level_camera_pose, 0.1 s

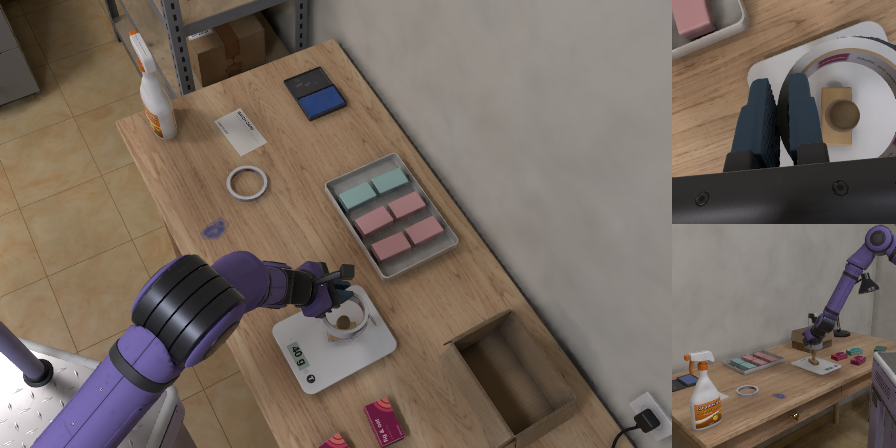R 76 1275 561, 71 67 23, 30 1 -95, 11. Camera 1415, 4 87 49, 100 -5 0
R519819390571567523530501405011

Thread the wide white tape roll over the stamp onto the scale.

R519821390571567523530501405008
